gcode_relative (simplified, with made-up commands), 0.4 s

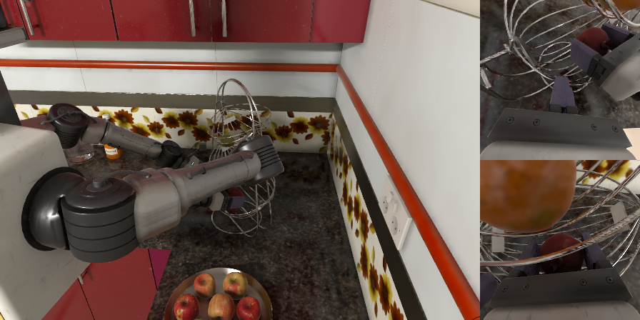R 569 -262 114, 68 -64 -35, -68 -73 0, 69. L 611 -155 116, 8 -81 -59, -100 -10 0, 0. Base. Camera -262 -546 796, 81 26 -53, 29 -96 -1

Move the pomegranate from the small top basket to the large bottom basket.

T1 G91 G1 X16.5 Y-15.3 Z-13.8 A1.7 B1.9 C0.3 S67.0
T2 G91 G1 X0.0 Y0.0 Z0.0 A0.0 B0.0 C0.0 S1.1
